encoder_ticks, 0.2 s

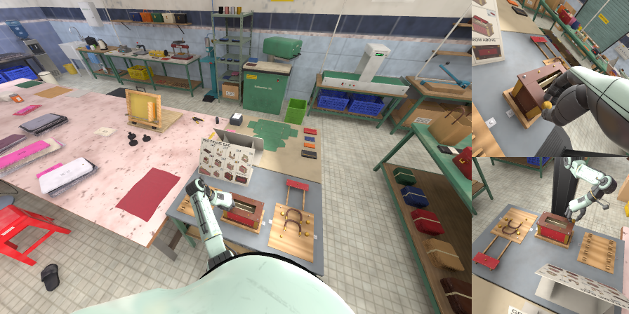R joints -48 15 85 -37 -112 101, 476 261 158, 0 0 -100, 45 -89 0, 19, tips 19 36 149, 31 75 150, 8 74 150, -13 51 67. Torso joints 837. Base. Head 23 46. Camera 104 32 1011, 64 27 -72, 39 -92 0
1500,2221,3021,1627,779,3197,19,19,36,149,31,75,150,8,74,150,-13,51,67,837,0,0,2048,2309,2569

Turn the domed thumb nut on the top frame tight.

1496,2166,3097,1615,863,3047,21,18,35,149,31,77,150,8,76,150,-13,51,67,837,0,0,2048,2309,2569
